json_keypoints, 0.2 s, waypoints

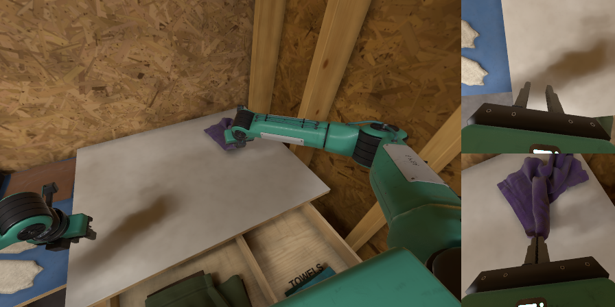R 753 -281 213, 51 -8 -86, -13 -99 1, 3. L 515 265 222, 25 -4 -97, -14 -99 0, 33. Base. Head -20 43. Camera 134 -28 784, 68 -25 -69, -34 -94 0
{"right": {"points": [691.7, -272.0, 315.2, 754.6, -270.0, 212.4, 751.8, -292.6, 212.7]}, "left": {"points": [485.7, 269.2, 337.9, 511.7, 238.5, 221.8, 519.2, 291.0, 221.7]}, "base": [0.0, 0.0, 0.000], "head": [-0.352, 0.752]}

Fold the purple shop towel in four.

{"right": {"points": [682.1, -255.8, 315.8, 744.1, -250.4, 212.4, 741.6, -276.0, 212.8]}, "left": {"points": [485.6, 269.4, 337.9, 511.6, 238.5, 221.8, 519.2, 291.0, 221.7]}, "base": [-0.1, 0.1, 0.000]}
